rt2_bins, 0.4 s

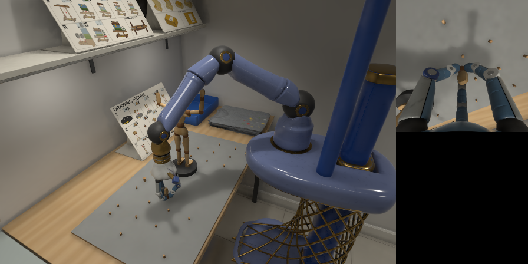R 451 359 881, -6 9 -99, 89 46 -1, 11, tips 0 -13 146, 12 7 147, -12 7 146. Base. Camera 81 891 1514, 35 -79 -50, -92 -39 -3

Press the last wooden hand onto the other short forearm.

0 153 89 202 125 131 67 255 128 128 128 128 128 128 128 128 128 128 128 128
